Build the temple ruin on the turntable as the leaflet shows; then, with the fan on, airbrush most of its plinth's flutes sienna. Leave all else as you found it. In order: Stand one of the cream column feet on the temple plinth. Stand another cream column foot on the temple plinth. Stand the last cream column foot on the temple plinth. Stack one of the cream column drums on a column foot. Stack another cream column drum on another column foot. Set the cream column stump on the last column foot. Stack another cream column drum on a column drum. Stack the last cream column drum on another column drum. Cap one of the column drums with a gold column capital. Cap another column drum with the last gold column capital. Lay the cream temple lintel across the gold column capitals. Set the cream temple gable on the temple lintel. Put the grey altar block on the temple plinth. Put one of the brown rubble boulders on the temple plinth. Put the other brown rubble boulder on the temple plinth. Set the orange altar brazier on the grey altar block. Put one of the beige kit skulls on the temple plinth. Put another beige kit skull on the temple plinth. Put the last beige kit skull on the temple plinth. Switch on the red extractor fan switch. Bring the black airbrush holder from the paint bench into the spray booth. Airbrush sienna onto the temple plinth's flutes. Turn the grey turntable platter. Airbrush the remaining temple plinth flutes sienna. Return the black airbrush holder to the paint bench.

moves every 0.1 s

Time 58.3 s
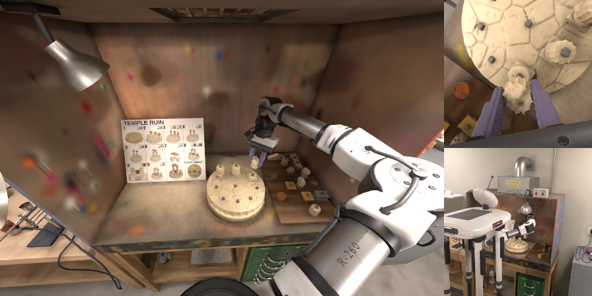C537 R533600363488598484422500563032e571546288 E498536

hold
R500500500
hold
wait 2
R500509500501501501500
R500517500502501501500
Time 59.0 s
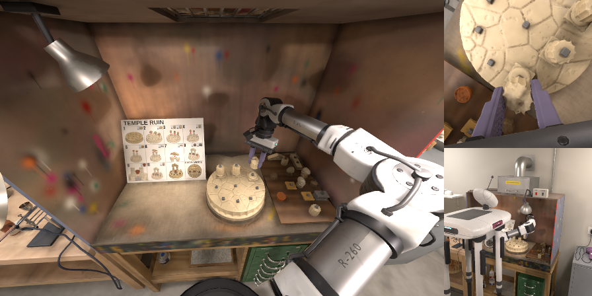C537 R533601363487598484424500565032e572546287 E498536

R501520500
R500519499501501500500
R499515499
R499510499
R499510499
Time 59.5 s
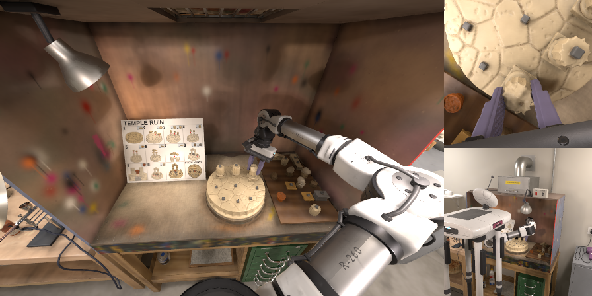C537 R532611363486598487425498566032e574550287 E498536

R500511499
R500507500
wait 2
R500502500
R500501500500500500510
R500501500500500500505
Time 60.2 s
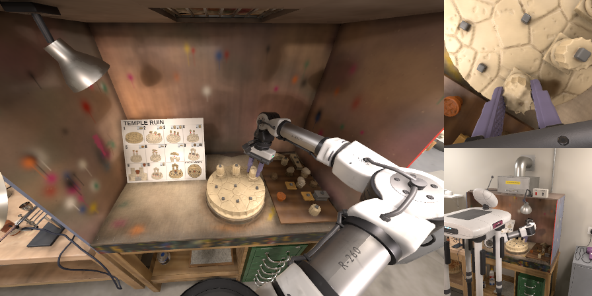C537 R532613362486598486425499566032e574551287 E498536

hold
hold
hold
hold
R500498500
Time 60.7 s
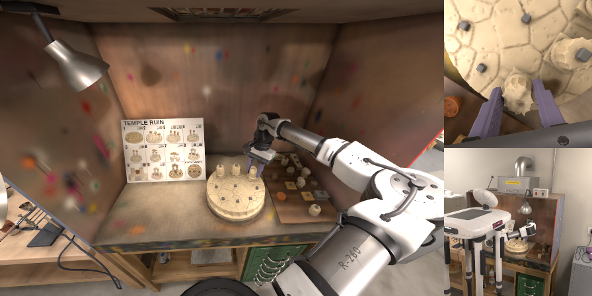C537 R532613362486598486425499566037e574551287 E498536

R500489501
R501479500
R502471499500499500500
R505467497501497500500
R514474492501494499500
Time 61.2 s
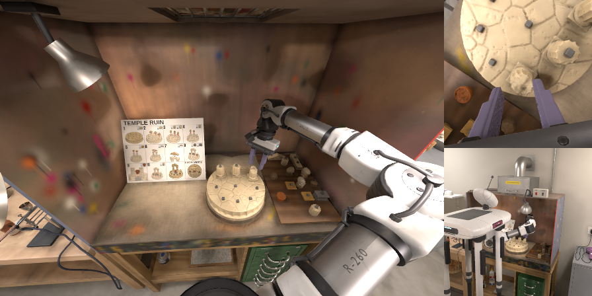C537 R534600361487598487423498563037e573546285 E498536

R525486486502491498505
R535499480503488498500
R540509476503485498500
R542515475503485498500
R542518475503485498500
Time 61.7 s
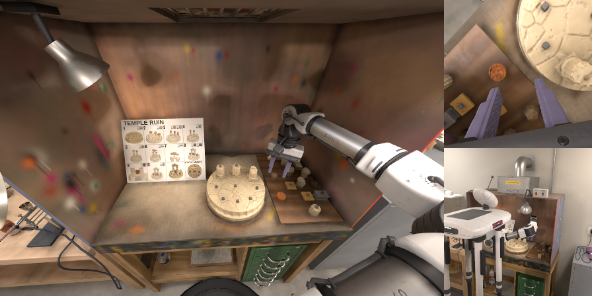C537 R554602349494599490409499542042e579547270 E498536

R542519475503485498500
R542519476504485498500
R542520476504485499500
R541519476504486499500
R540517477504486499500
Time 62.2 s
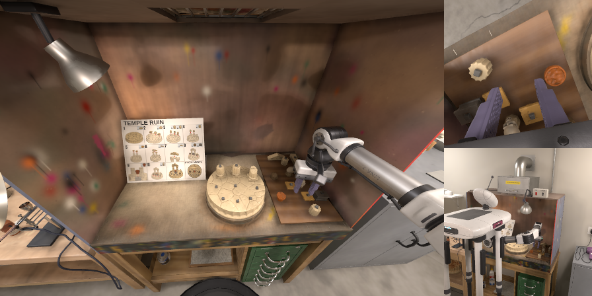C537 R577613336499600497401499515042e585555250 E498536

R538515478503487499500
R529511482502490499500
R519506488502493499500
R510502495
hold
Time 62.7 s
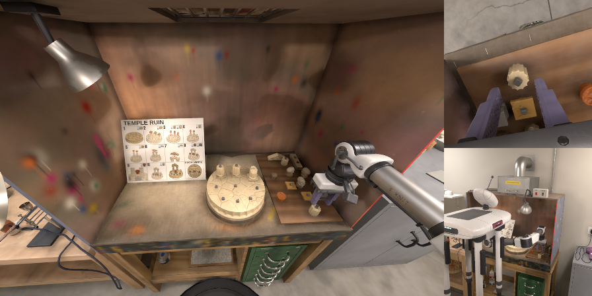C537 R589617329500600500400500501042e586560239 E498536

R500500500500500500500
hold
R500501500
R500508501500499500500
R500516501
R500523501501499500500
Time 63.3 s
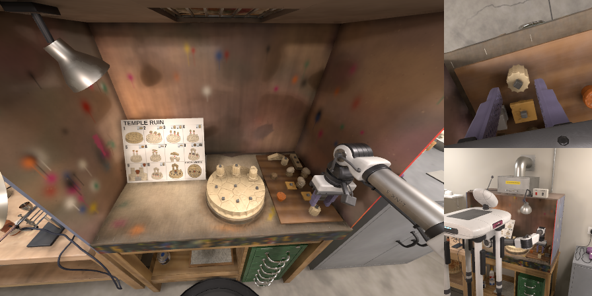C537 R589620329500600500400500500042e586562239 E498536

R500526500
R500521500
R500514500
R500506500
hold
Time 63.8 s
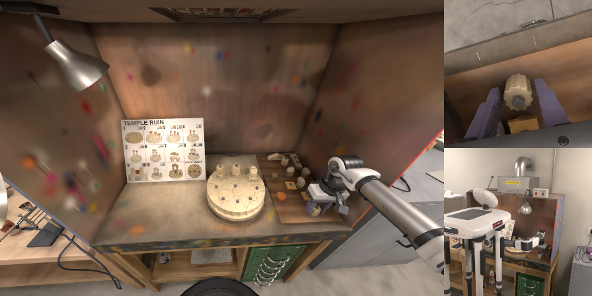C537 R589630330500600501400500500042e587567239 E498536

hold
R500500500500500500460
R500501500500500500460
R500501500500500500460
R500500500
R500500500500500500467
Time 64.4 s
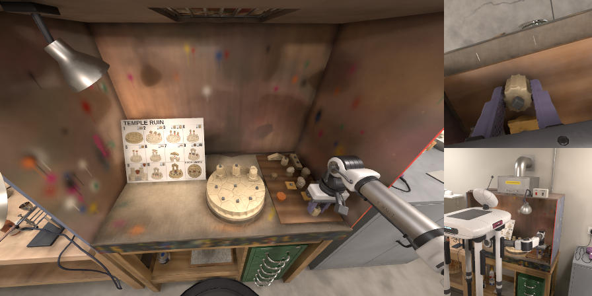C537 R589630329500600501400500500032e587567239 E498536

hold
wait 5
R498490501500499500500
R494479502500497500500
R484471506500494500500
R474468511500491500500e498486512
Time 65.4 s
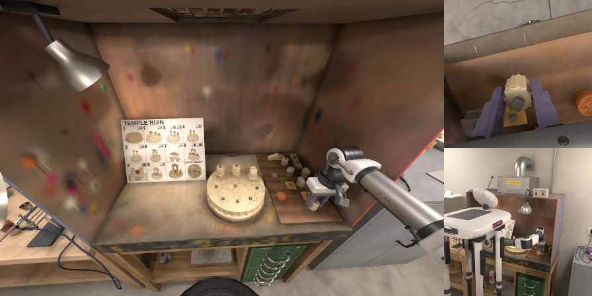C537 R584620331500600501400500493032e587563240 E498536

R465470514499489500500e499489517
R459475516500488500500e498489521
R458478517500488500500
R457480517500488500500
R456481517500488501500
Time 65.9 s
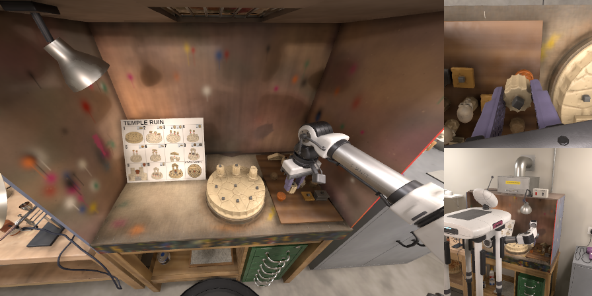C537 R561607340500600501404501471032e585556252 E498536

R455482517500488501500
R455483517500488500500
R455485517500488500500
R454486518500488500500
R455486518500488500500
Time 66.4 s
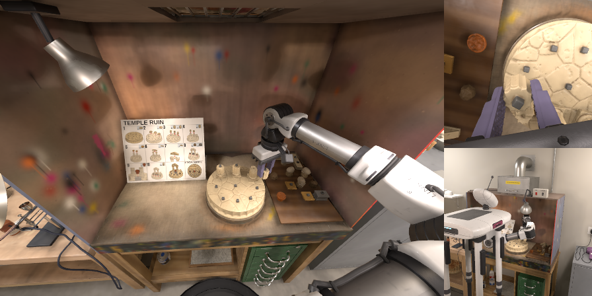C537 R536599350500600500414501450032e581550269 E498536

R454487518500489501500
R454488518500489501500
R454489518500488500500
R454489518500488500500
R455491517500489500500
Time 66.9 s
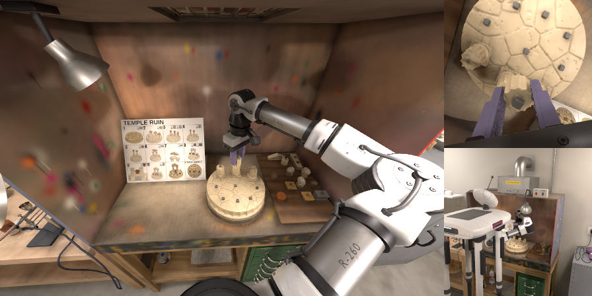C537 R511592360500600500427500432032e570546290 E498536

R458494516500489500500
R468496512500492500500
R479498508500495501500
R490499504
hold
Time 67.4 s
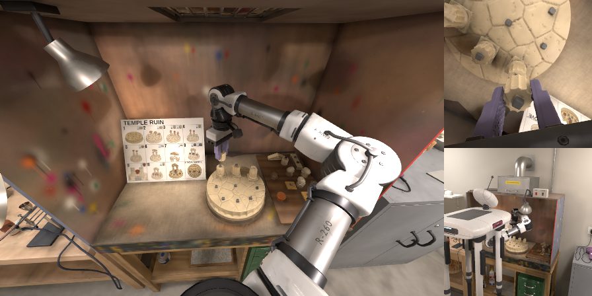C537 R499591365499600499434499425032e561545301 E498536

R500500500
hold
R500501500
R498508503501499500500
R496515505502499499500
R497519505502499499500
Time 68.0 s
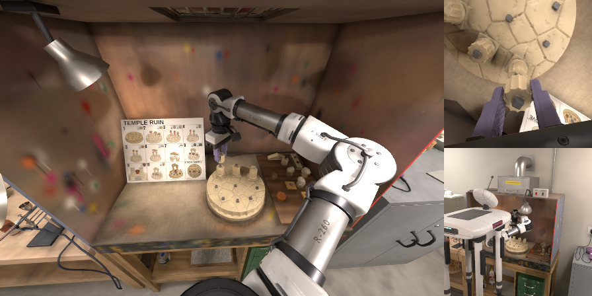C537 R498595366500600501435501424032e561546302 E498536

R498519503
R499515500
R499510499
R500509500
R501511500
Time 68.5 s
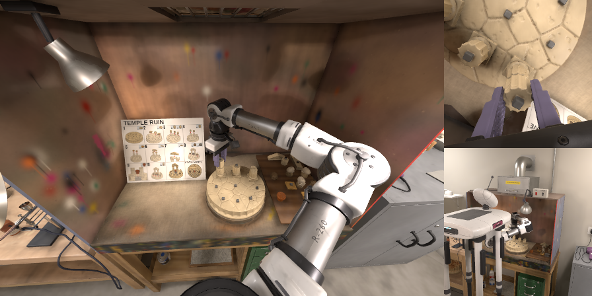C537 R497602367500600502435502424032e562549303 E498536

hold
R500503500
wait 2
R500502500
R500501500500500500510
R500501500500500500506
hold
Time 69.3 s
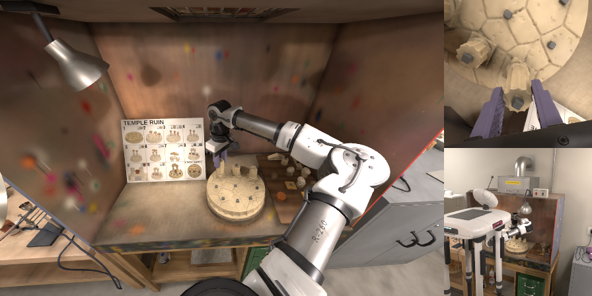C537 R497603367500600502435501424041e562550303 E498536

hold
hold
hold
R500498500
R500489500
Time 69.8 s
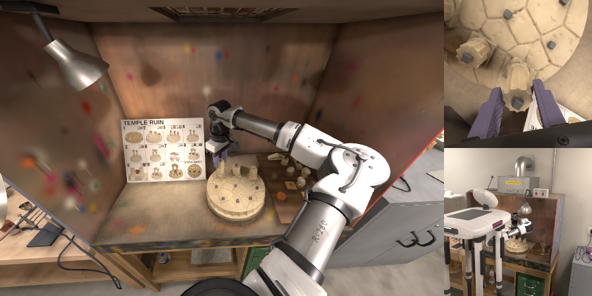C537 R497602366500600502435501424038e562550303 E498536

R501478500
R505469502500501500500
R511466505500503500500
R524475509500504500500
R536488514500505500504
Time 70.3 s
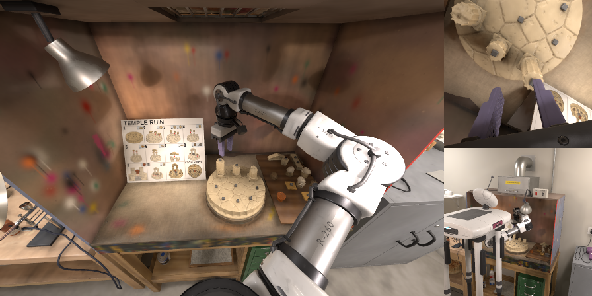C537 R505588369500600502432502427038e562544301 E498536

R544501517500506500500
R547510518499506500500
R548515519499507500500
R547518519500507499500
R547520518500506499500
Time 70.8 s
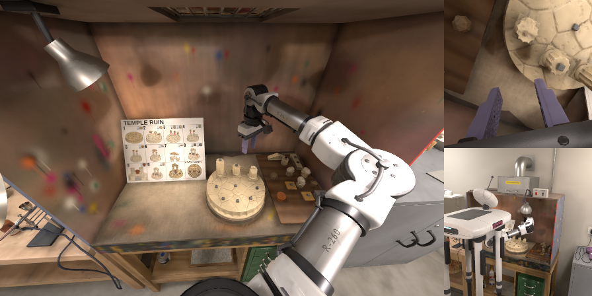C537 R528593378500600501424501435042e566549297 E498536

R546521517500506500500
R545522518500506500500
R545522518500506499500
R545522518500506499500
R545521518500507500500
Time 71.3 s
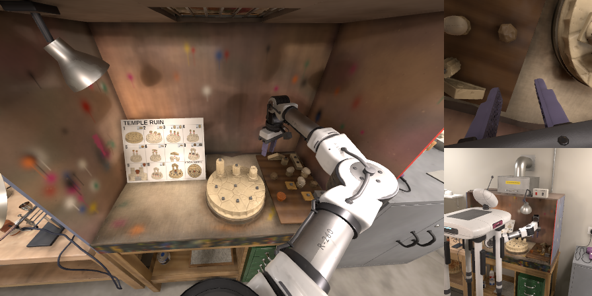C537 R556606389500600500417500445042e568557300 E498536

R545521518500507500500
R545520518501506499500
R545518518501506499500
R542515517500506499500
R533510514500504499500
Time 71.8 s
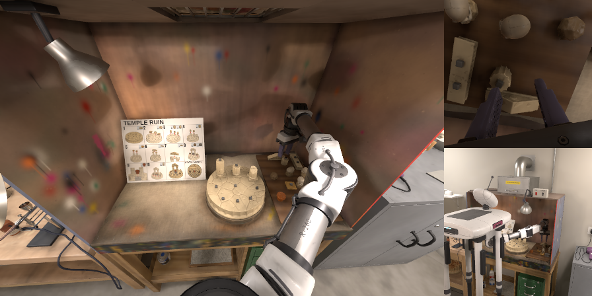C537 R580616398500600499411499455042e561565309 E498536

R522505510500503499500
R511502505
hold
hold
R500505502501494500500
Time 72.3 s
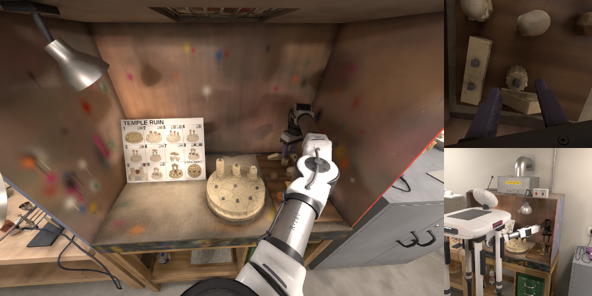C537 R584617400500600500410500456042e556566314 E498536

R500511503502488500500
R500520503502489500500
R500526501501493500500
R500524501
R500517500500499500500
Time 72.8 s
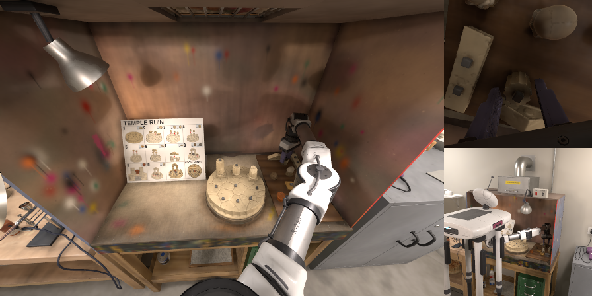C537 R584628401500600502417501444042e558571313 E498536

R500509500
hold
hold
R500500500500500500460
R500500500500500500460
R500500500500500500460
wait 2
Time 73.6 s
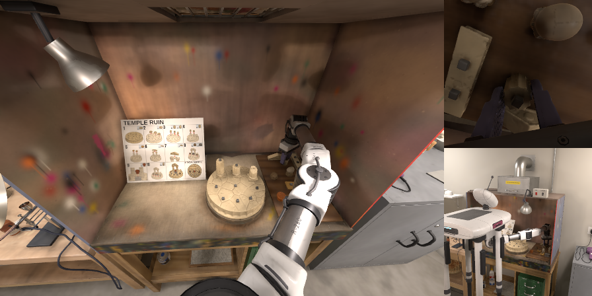C537 R584629401500600502418501443032e558573313 E498536

R500500500500500500467
hold
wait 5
R498490499
R495479497500499500500
R486469492500497500500
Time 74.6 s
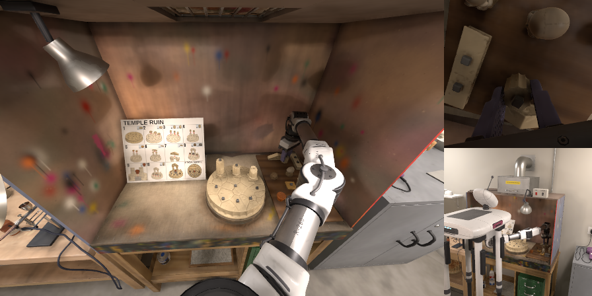C537 R582623400501600502418501443032e559570312 E498536

R475465488500496501500
R467465483500496501500
R462470480499496500500
R459474479499496500500
R458476479499495501500
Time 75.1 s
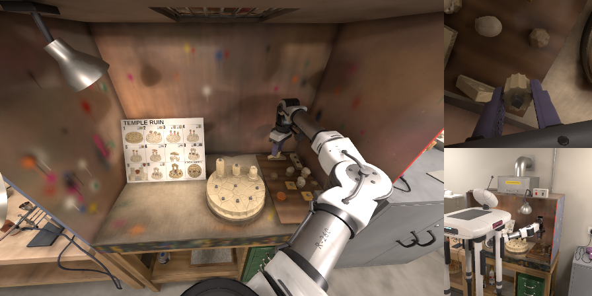C537 R563607390501600502423502436032e568559300 E498536

R457477478499495501500
R456479478499496501500
R455481478500496501500
R455482477500495501500
R455483477499495501500
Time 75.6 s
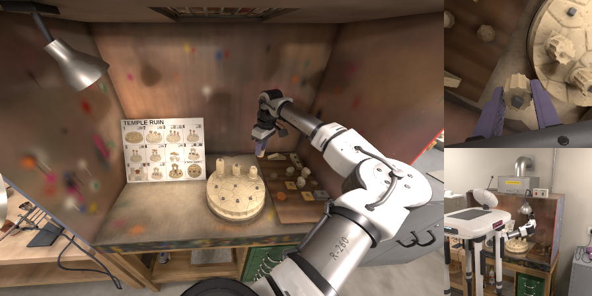C537 R539596378500600502429501429032e570551293 E498536

R454484477499496501500
R455487478499496500500
R458490479499496500500
R467493484500497501500
R478496489500498501500
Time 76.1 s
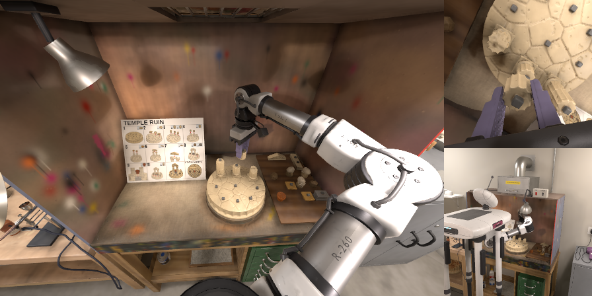C537 R518591367500600501434501425032e568546293 E498536

R489498494
hold
hold
R500500501
R499501501500499500500
R497508503501498499500
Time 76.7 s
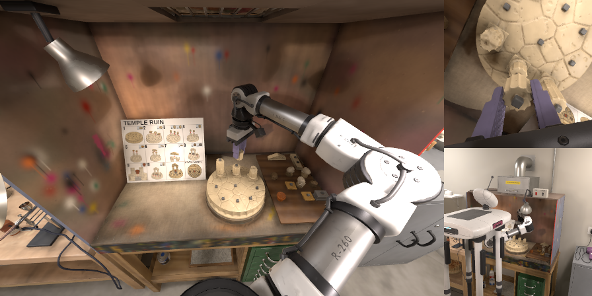C537 R516590366500600501435500424032e568545293 E498536

R496515505501498499500
R496519505501498499500
R497519503
R498515501501499500500
R500510500
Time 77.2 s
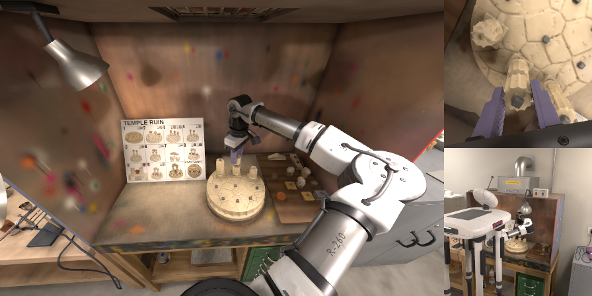C537 R514599368501600502437503422032e568549295 E498536

R500510499
R500511500
R500507500
hold
R500502500
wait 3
R500501500500500500510
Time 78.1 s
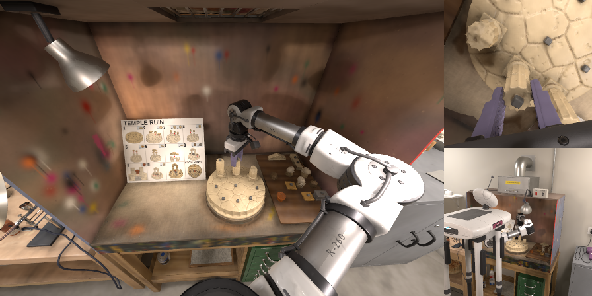C537 R514603368501600503437503422032e569551295 E498536

R500501500500500500506
hold
hold
hold
hold
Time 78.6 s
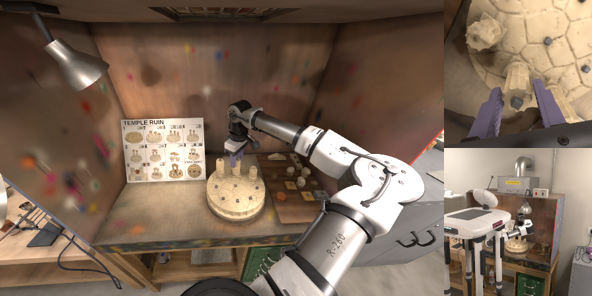C537 R514603368501600503437503422038e569551295 E498536

R500498500
R500489500
R501479500
R503470500500498500500
R508466499500495500500
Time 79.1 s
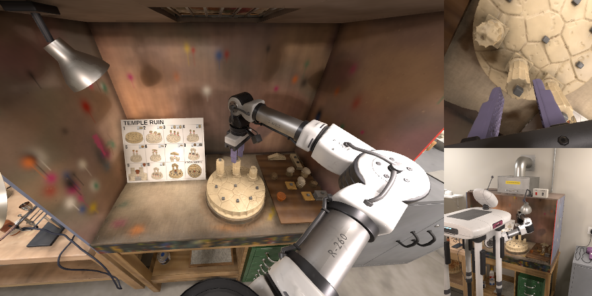C537 R515595368501600503438503422038e568547294 E498536

R520475497499492500500
R532489496499490500511
R542505495499489500500
R546516494500488500500
R546523494500488501500
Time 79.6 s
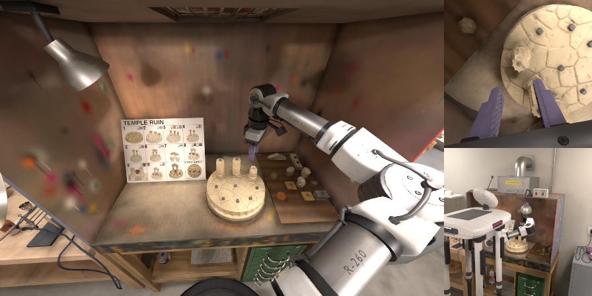C537 R533591366501600502454502411044e574549286 E498536

R545526494499487500500
R544528494499487500500
R544529494499488500500
R544528494500488500500
R544528494500487500500
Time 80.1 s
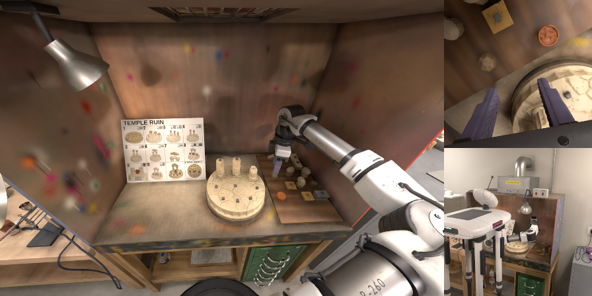C537 R557606362500600501476501403049e581561276 E498536

R543526494499487499500
R541522494499489499500
R532515495500492500500
R522508497500494500500
R512504499
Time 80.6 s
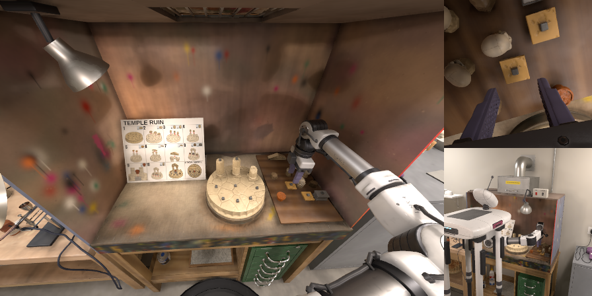C537 R576616360500600500495500400049e584567270 E498536

hold
hold
hold
R499508501501499499500
R499518502
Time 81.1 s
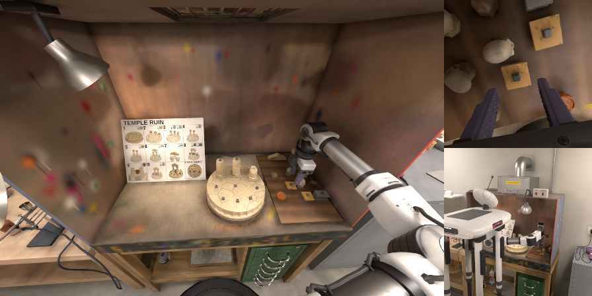C537 R577619360501600501496501400049e585568270 E498536

R500525502
R499527501
R499523500
R500515499
R500507499
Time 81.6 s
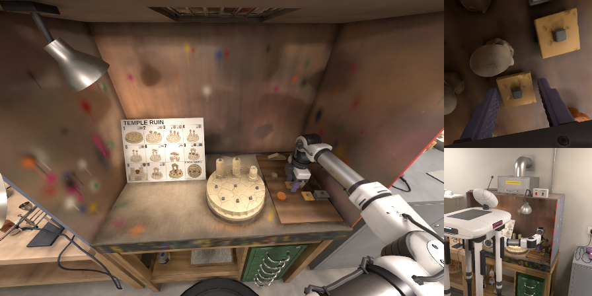C537 R577630360501600501496501400049e585573270 E498536

R500502500
hold
R500500500501500500460
R500500500501500500460
R500500500500500500460
R500500501
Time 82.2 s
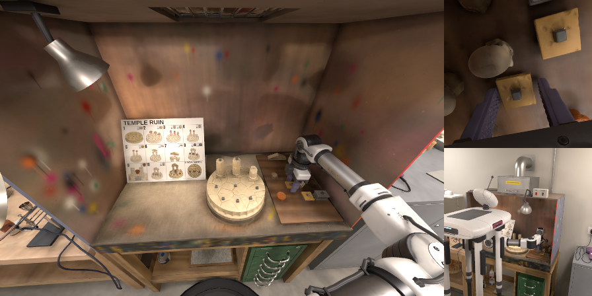C537 R577630360501600501496501400048e585574269 E498536

hold
R500500500500500500490
R500500500500500500490
R500500500500500500490
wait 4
R499490500
R496479500
